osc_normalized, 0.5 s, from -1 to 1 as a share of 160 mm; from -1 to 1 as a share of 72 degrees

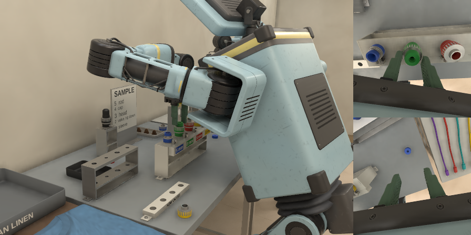R 423 -310 244, 0 0 -100, 0 -100 0, 44. L 330 91 177, 0 1 -100, -9 -100 -1, 36. Base. Camera -419 1001 501, 62 -74 -26, -76 -65 2

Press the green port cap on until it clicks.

[0.000, 0.000, 0.000, 0.000, 0.000, 0.000, 0.20, 0.003, 0.000, 0.069, 0.000, 0.000, 0.000, 0.34, 0.000, 0.000, 0.000]
